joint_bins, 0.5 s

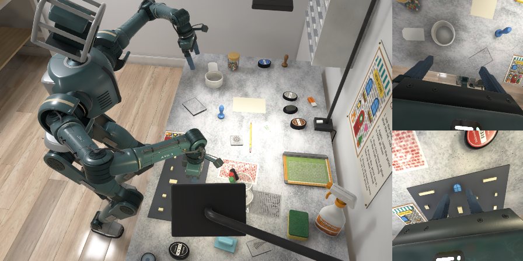R joints 107 44 -111 86 103 -82 -141, 520 -258 75, 0 1 -100, -1 -100 -1, 40. L joints 110 72 -88 119 -86 95 47, 414 312 183, 27 0 -96, 0 -100 0, 110. Torso joints 263. Base. Camera 663 -948 1086, -13 67 -73, 98 18 -2

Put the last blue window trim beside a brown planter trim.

113 126 124 129 117 142 134 86 128 128 128 128 128 128 128 255 129 128 128 128
